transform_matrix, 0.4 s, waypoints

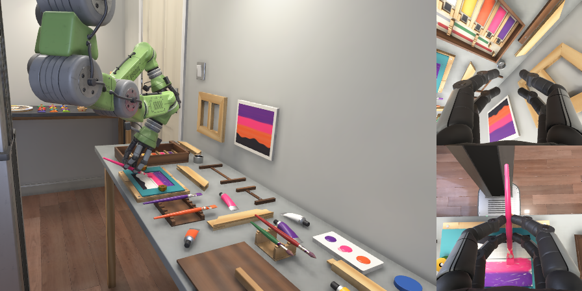R 262 111 63, -49 0 -87, 0 100 0, 5, tips 18 -11 146, 18 10 146, -18 11 146, -18 -11 146. L 506 355 229, 44 -16 -88, 76 60 27, 33, tips 19 24 146, 18 -25 146, -18 -24 147, -18 24 146. Base. Camera 4 -924 419, 49 84 -25, 87 -49 7
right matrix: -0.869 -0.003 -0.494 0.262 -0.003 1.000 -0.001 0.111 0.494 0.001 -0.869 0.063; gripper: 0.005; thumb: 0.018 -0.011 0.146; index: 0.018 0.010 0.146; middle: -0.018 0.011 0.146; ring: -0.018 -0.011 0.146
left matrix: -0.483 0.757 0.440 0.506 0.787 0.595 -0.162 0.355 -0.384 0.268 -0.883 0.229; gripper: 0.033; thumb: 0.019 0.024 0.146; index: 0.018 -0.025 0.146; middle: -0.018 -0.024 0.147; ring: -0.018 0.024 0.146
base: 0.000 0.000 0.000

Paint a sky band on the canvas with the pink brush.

right matrix: -0.866 -0.003 -0.501 0.262 -0.001 1.000 -0.005 0.029 0.501 -0.004 -0.866 0.063; gripper: 0.000; thumb: 0.018 0.004 0.138; index: 0.018 -0.010 0.136; middle: -0.018 -0.012 0.135; ring: -0.018 0.011 0.135
left matrix: -0.483 0.757 0.440 0.506 0.787 0.595 -0.160 0.355 -0.383 0.269 -0.884 0.229; gripper: 0.034; thumb: 0.018 0.025 0.146; index: 0.018 -0.025 0.147; ring: -0.018 0.025 0.146
